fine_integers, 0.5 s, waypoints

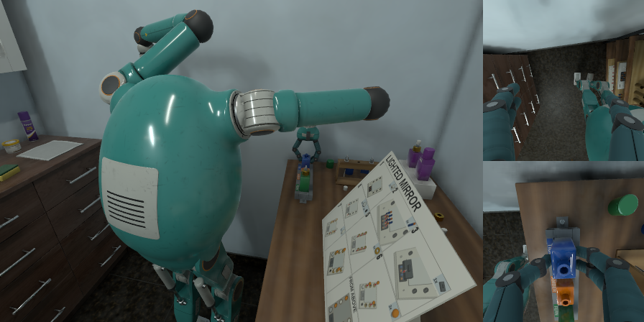R 448 -297 70, 0 -1 -100, 20 -98 1, 29, tips 0 -23 145, 12 23 147, -12 23 146. L 283 330 319, 0 0 -100, 0 -100 0, 126, tips 0 75 145, 12 -74 147, -12 -74 147. Base. Camera -564 -470 559, 81 38 -45, 42 -91 -3
44835,-29699,6968,31140,3094,31,2870,0,-2295,14494,1152,2304,14652,-1151,2267,14642,28267,32969,31897,31379,1,48,12610,0,7513,14545,1151,-7407,14654,-1152,-7408,14654,0,0,0

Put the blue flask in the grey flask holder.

44854,-29647,5943,31146,3092,35,1407,0,-920,14039,1151,1151,14342,-1152,1093,14254,28255,32966,31895,31379,1,48,12610,0,7513,14545,1152,-7409,14653,-1151,-7409,14653,0,10,0
